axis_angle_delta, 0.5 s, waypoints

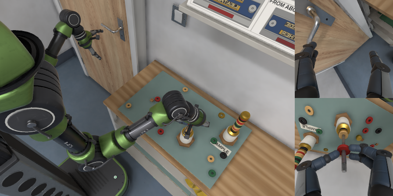R 484 -407 996, 29 13 -95, -43 91 -1, 20, tips 0 -18 128, 12 19 131, -12 18 131. L 529 258 998, 64 10 -76, -61 -53 -59, 126, tips 0 75 145, 12 -74 147, -12 -74 147. Base. Camera 80 -552 1775, 39 39 -83, 68 -73 -2

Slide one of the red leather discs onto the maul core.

right position: 0.0 0.0 -5.3; rotation: 0.61 -0.79 0.08 10.8; gripper: 0.5; thumb: 0.0 1.0 -0.6; index: 0.0 -0.9 -0.4; middle: 0.0 -0.9 -0.4
left position: 0.0 0.0 0.0
base: 0.0 0.0 0.0
